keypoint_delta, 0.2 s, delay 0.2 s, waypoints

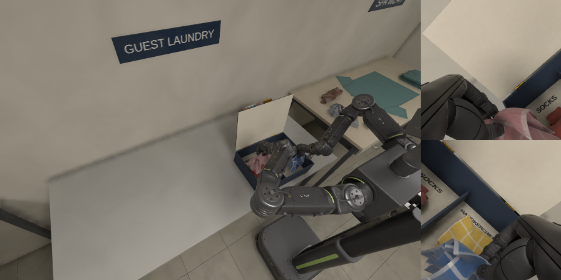R 589 961 691, 1 100 -3, -47 3 88, 0, tips 12 28 104, 19 40 105, 4 42 106, -11 38 102, -23 60 92. L 325 832 606, -3 100 5, 46 5 -88, 0, tips 12 -30 104, 18 -44 106, 4 -41 106, -10 -39 103, -23 -39 92. Base. Camera 1116, 4 77 64, 100 -5 0

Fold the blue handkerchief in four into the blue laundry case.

R496531508500500499500500499t501511497i498493497m500497498r500501500l500501500 L500500500501500501501500501t502488496i499507497m500503498r500500500l500500500 B500500500
